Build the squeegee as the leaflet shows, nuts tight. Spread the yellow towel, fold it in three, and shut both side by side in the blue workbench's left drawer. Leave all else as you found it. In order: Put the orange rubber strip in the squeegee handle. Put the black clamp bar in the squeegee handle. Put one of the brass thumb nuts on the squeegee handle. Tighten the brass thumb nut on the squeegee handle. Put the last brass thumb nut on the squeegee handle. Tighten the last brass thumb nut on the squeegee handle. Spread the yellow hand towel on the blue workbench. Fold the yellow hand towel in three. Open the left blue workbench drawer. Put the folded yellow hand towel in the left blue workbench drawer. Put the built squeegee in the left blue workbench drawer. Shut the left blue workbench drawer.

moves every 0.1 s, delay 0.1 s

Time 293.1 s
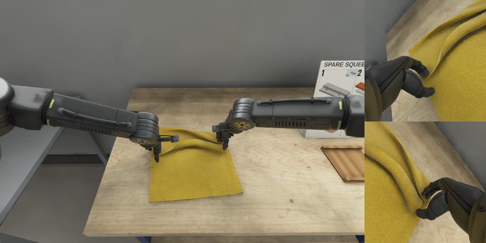C546 R535626337503596473488527596034t513516604i520563605m505563605r492534556l482533550e597548290 L475626324503596473512473404034t513484604i520437605m505437605r492466555l482467550e410544296 E500546

R502481471511499501500 L502481472511500502500
R501472479516500502500e520491481 L502471480516500502500e505475498
R501467487518500502500 L502467487518500502500e512464499
R500474494513500502500 L501475493513500501500e513468499
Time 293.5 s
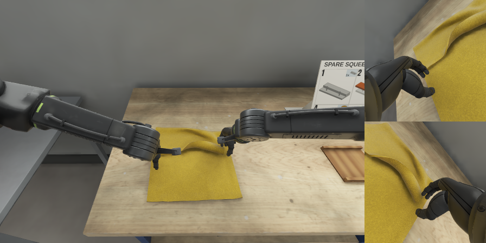C546 R536621329502599483488517598034t513516604i520563605m505563605r492534556l482533550e603546284 L476621317502599483513483402034t513484604i520437605m505437605r492466555l482467550e410540295 E500546

L500486497e508481499
hold
hold
hold
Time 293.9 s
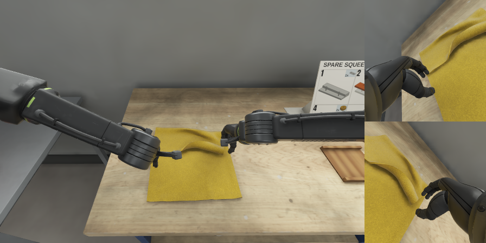C546 R536615329500600494488506599034t513516604i520563605m505563605r492534556l482533550e606544281 L476615316501600494513494401034t513484604i520437605m505437605r492466555l482467550e412532295 E500546

R499499498
B496500500
B483500500
B468500501
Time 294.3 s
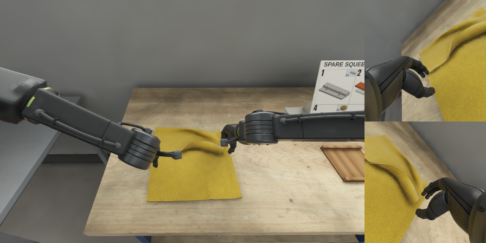C546 R536615328500600494488506599034t513516604i520563605m505563605r492534556l482533550e606544281 L476615315501600494513494401034t513484604i520437605m505437605r492466555l482467550e412532295 E500546

B458500501
B459500501
B469500500
B486500500
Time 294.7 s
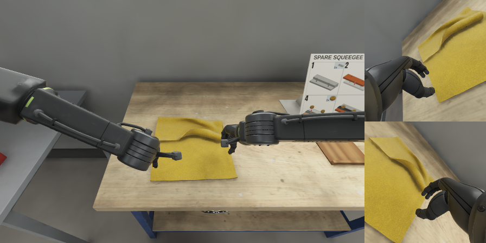C546 R536614329500600495488505599034t513516604i520563605m505563605r492534556l482533550e607545285 L476614316501600495513495401034t513484604i520437605m505437605r492466555l482467550e412532299 E500546

hold
hold
hold
hold
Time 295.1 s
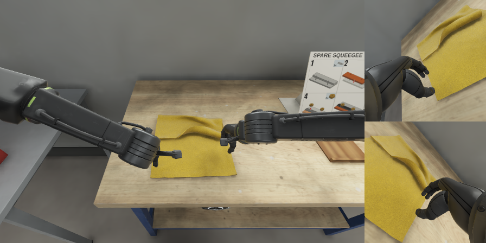C546 R536615328500600494488506599034t513516604i520563605m505563605r492534556l482533550e606544280 L476615316501600494513494401034t513484604i520437605m505437605r492466555l482467550e412532293 E500546

hold
L500498497501500500500
hold
hold
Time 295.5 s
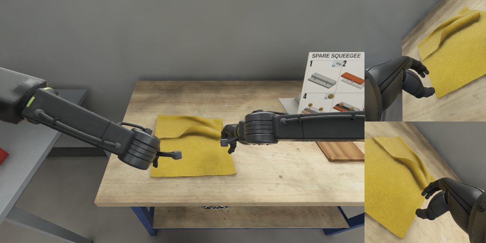C546 R536615329500600494488506599034t513516604i520563605m505563605r492534556l482533550e606545282 L476615316501600495513495401034t513484604i520437605m505437605r492466555l482467550e412532296 E500546

hold
hold
hold
R503501492502498500500t500496500i500504500m500504500 L498501498501505500500t500504500i500496500m500496500
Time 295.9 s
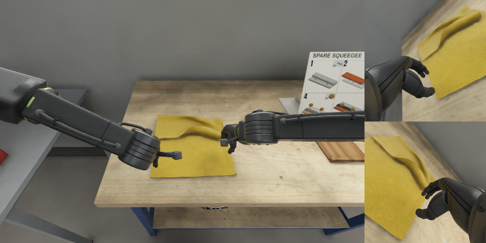C546 R536615328500600494488506599034t513516604i520563605m505563605r492534556l482533550e606544281 L476615316501600495513495401034t513484604i520437605m505437605r492466555l482467550e412532295 E500546

R506503486503495500500 L496504499503511500500
R509505480504493501500i500503500 L495505498504515500500
R511506477504493501500 L495506497505517500500
R511506476505493501500 L495505497505517500500
